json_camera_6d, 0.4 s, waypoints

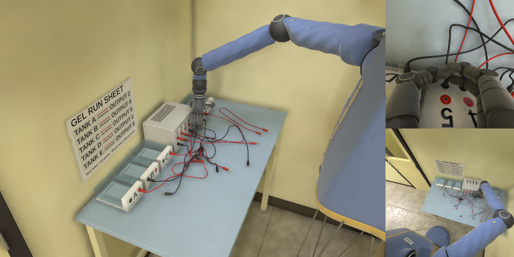R 34 -5 1760, -1 89 46, -23 45 -87, 0, tips 0 -11 159, 15 2 161, -15 9 162. Base. Camera 1016, -2 -83 -55
{"arm": {"position": [0.034, -0.005, 1.760], "rotation": [0.974, 0.111, -0.198, -0.227, 0.448, -0.865], "gripper": 0.000, "thumb": [0.000, -0.011, 0.159], "index": [0.015, 0.002, 0.161], "middle": [-0.015, 0.009, 0.162]}, "base": [0.000, 0.000, 0.000]}

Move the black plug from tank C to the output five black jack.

{"arm": {"position": [0.034, -0.006, 1.760], "rotation": [0.973, 0.112, -0.199, -0.229, 0.448, -0.865], "gripper": 0.018, "thumb": [0.000, -0.022, 0.159], "index": [0.015, 0.020, 0.160], "middle": [-0.015, 0.020, 0.160]}, "base": [0.000, 0.000, 0.000]}
